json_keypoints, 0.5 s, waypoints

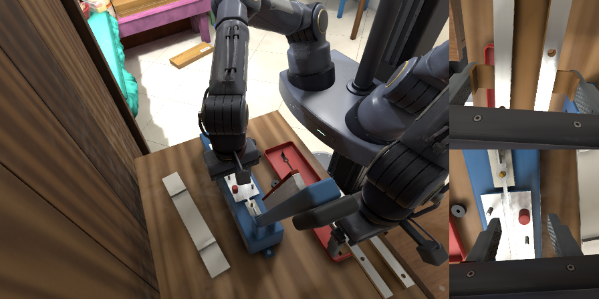R 518 127 118, 0 -1 -100, 99 -12 0, 54. L 377 373 124, 0 0 -100, 99 -13 0, 103. Base. Camera 658 457 666, -24 -60 -76, -88 47 -10
{"right": {"points": [518.5, 128.1, 238.1, 481.7, 131.8, 118.1, 555.1, 122.8, 118.1]}, "left": {"points": [377.4, 373.5, 244.1, 438.5, 365.3, 124.0, 316.3, 381.4, 124.1]}, "base": [0.0, 0.0, 0.000]}

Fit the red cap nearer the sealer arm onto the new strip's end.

{"right": {"points": [518.0, 126.4, 217.3, 495.8, 129.5, 97.2, 540.8, 124.0, 97.3]}, "left": {"points": [377.4, 373.6, 244.4, 433.7, 366.1, 124.5, 321.3, 381.0, 124.4]}, "base": [-0.2, -0.1, 0.000]}
